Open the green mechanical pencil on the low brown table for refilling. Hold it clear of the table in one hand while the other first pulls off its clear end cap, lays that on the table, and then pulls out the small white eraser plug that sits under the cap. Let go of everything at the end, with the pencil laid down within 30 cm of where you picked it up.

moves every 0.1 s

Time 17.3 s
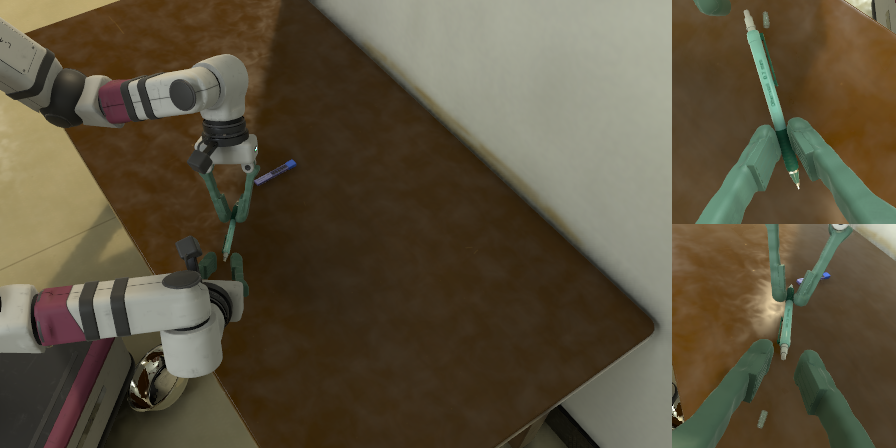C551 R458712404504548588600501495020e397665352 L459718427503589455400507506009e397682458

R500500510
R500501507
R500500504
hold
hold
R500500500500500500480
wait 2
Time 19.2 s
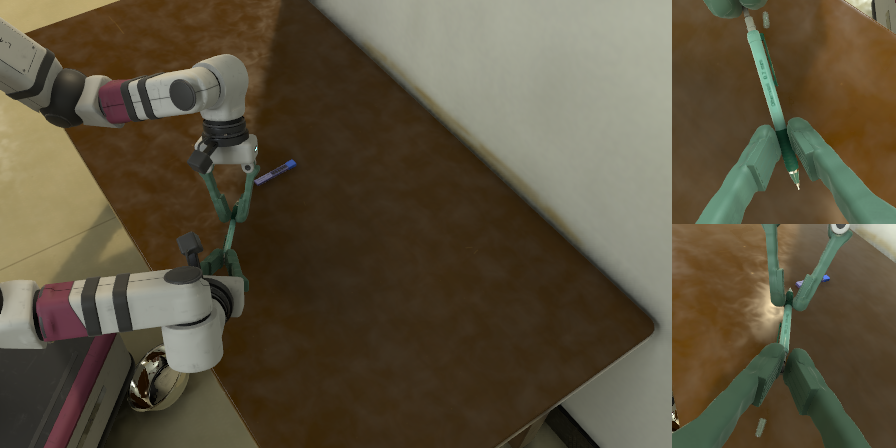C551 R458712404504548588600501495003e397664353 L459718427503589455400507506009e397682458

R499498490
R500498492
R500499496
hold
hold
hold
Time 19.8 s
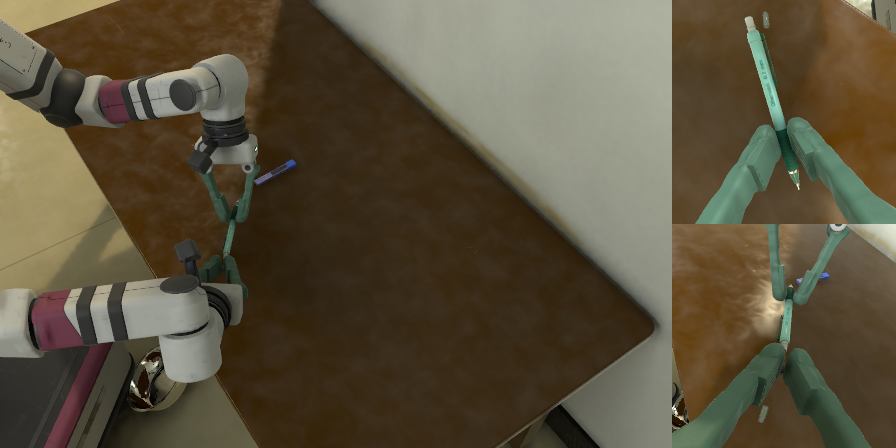C551 R457711402504548588600501495003e396666351 L459718427503589455400507506009e397682458

R502504496499502500500 L500502504501499500500
R506508492497506500500 L500506508503497501500
R510515488496511500500 L501511513507495503500
R514521484494515500500 L502514518509493503500
R516525481494516501500 L502516519510492503500
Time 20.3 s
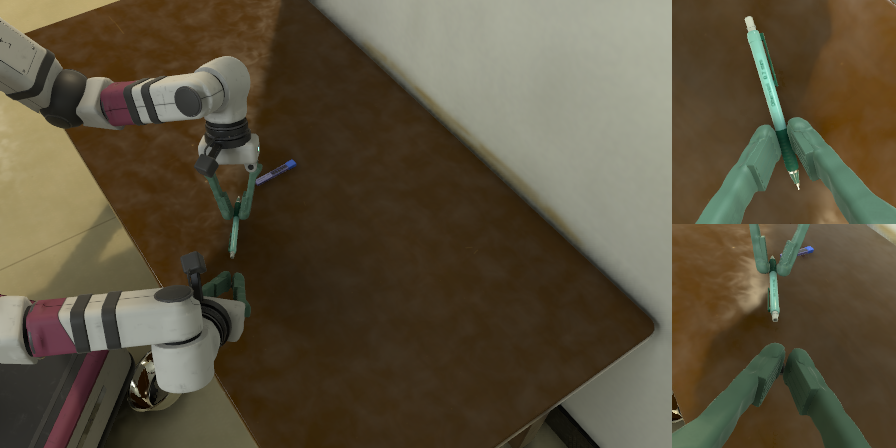C551 R462718396516553583598501480003e393669351 L459722433503593463400503500009e397682458

R515524482494515501500 L501517518509493503500
R511522487495512500500 L501516512506495502500
R506519492496508500500 L501513506504497501500
R503512497 L500509502
R502506499499501500514 L500504501500500500513
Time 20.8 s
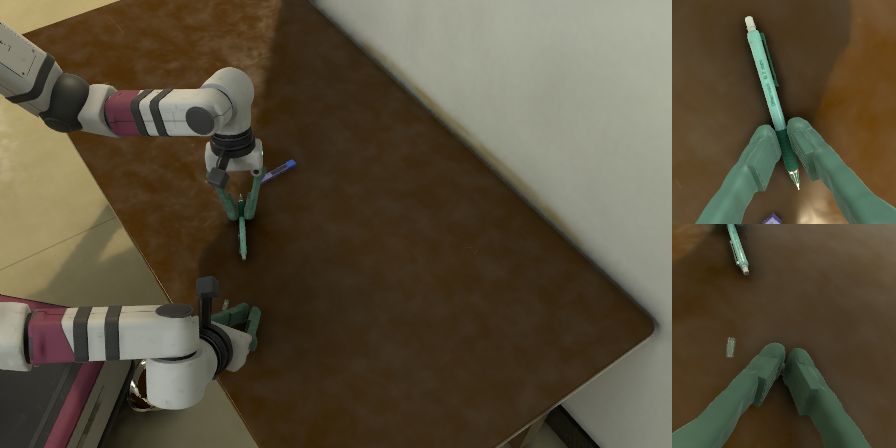C551 R467728390530559575593500463003e394668350 L460730438502596473400500492009e397682456

L500502500
hold
R500500500
hold
L500500500
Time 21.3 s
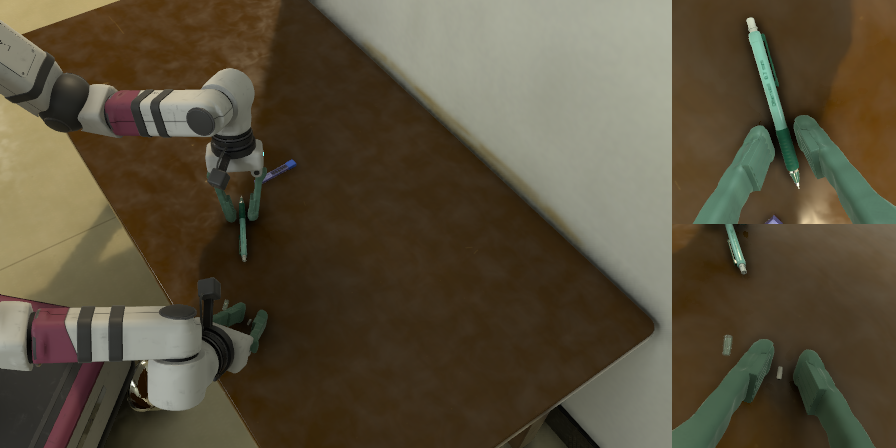C551 R467729390530560574593500462020e395667350 L460730439503596473400500492021e397682456

hold
hold
R499496500 L500496500
R500491500501500500540 L501490500500500500540
R503480499501500500540 L504479500500500500540
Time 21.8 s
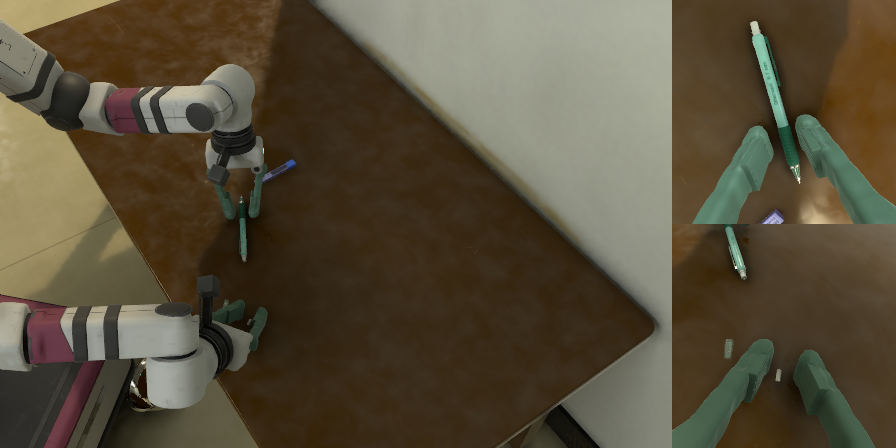C551 R467726390530559575593500462020e393669350 L460727439502596473400500492022e397682456

R505471497500500500540 L508470501500500500540
R506466497500500500540 L511466501500500500540
R507467497500500500540 L511467501500500500540
R506474497500500500534 L509475501500500500536
R504483498 L506484500
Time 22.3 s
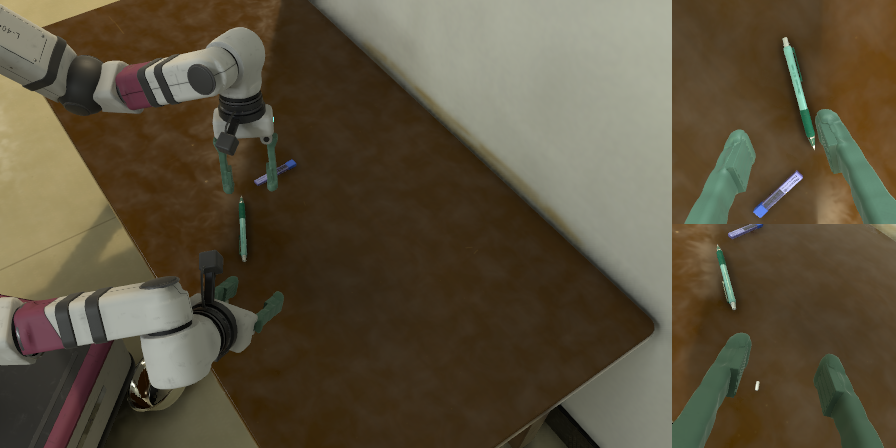C551 R470710388531560574592500462059e392671351 L465712439503596473400500492057e405677459

R502492499 L503493500
hold
hold
hold
hold
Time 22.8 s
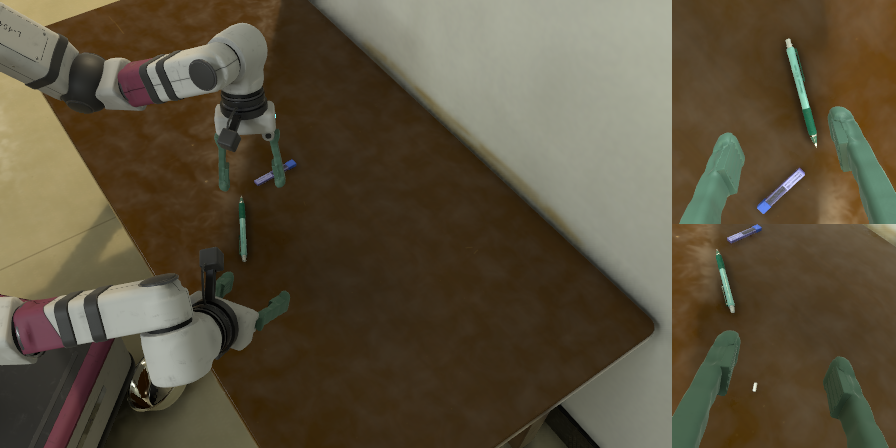C551 R470709388530559574593500462071e392670351 L466710439502596473400500492071e406676459

hold
hold
hold
hold
hold
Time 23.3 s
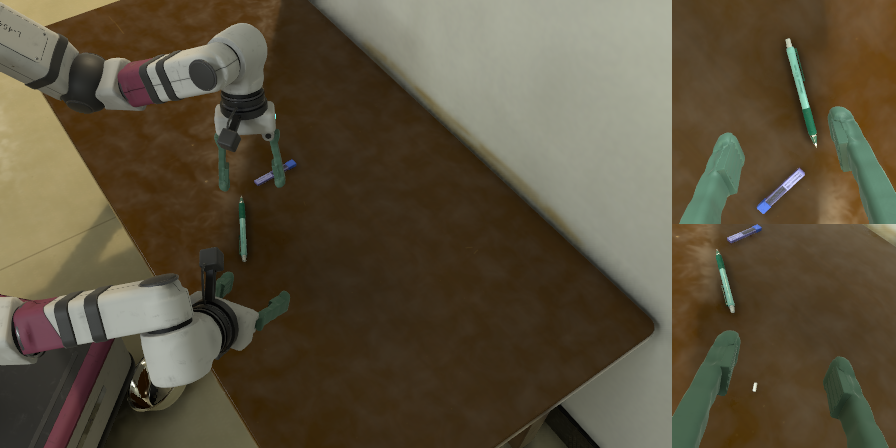C551 R470709388530559575593500462071e392670350 L466711439502596473400500492071e406676459

done
